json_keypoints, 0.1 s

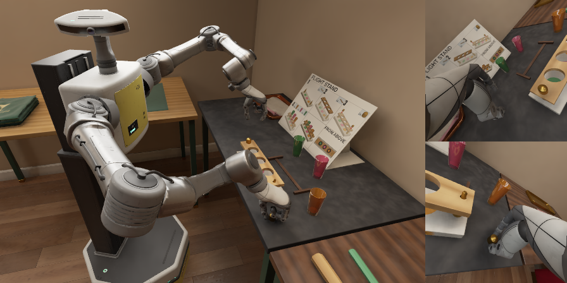R 667 -225 16, 0 0 -100, 100 -2 0, 10, tips 15 31 134, 17 67 136, 6 47 80, -11 44 72. L 582 217 143, 0 0 -100, -100 0 0, 26, tips 14 -21 134, 17 -80 135, 7 -47 80, -11 -43 71. Base. Camera 573 -823 670, -15 83 -54, 98 17 0
{"right": {"points": [666.7, -225.0, 136.3, 652.2, -224.9, 16.2, 681.8, -225.6, 16.3], "thumb": [15.4, 31.2, 134.3], "index": [17.0, 67.5, 135.5], "middle": [6.3, 46.7, 80.1], "ring": [-10.6, 43.7, 71.6]}, "left": {"points": [581.3, 217.3, 262.9, 558.6, 217.6, 142.9, 604.6, 217.4, 143.0], "thumb": [13.8, -21.2, 133.9], "index": [16.6, -79.5, 135.1], "middle": [7.0, -47.1, 79.6], "ring": [-10.7, -43.0, 71.1]}, "base": [0.0, 0.0, 0.000]}

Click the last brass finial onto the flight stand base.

{"right": {"points": [666.8, -225.2, 136.2, 657.1, -225.1, 16.2, 677.1, -225.6, 16.3], "thumb": [16.4, 41.2, 132.3], "index": [18.0, 59.5, 133.5], "middle": [6.3, 46.7, 78.1], "ring": [-10.6, 43.7, 69.6]}, "left": {"points": [581.5, 217.3, 262.9, 558.8, 217.5, 142.8, 604.7, 217.3, 142.9], "thumb": [13.6, -20.8, 133.9], "index": [16.6, -79.0, 135.0], "middle": [7.0, -47.2, 79.8], "ring": [-10.7, -43.0, 71.2]}, "base": [-0.1, -0.1, 0.000]}
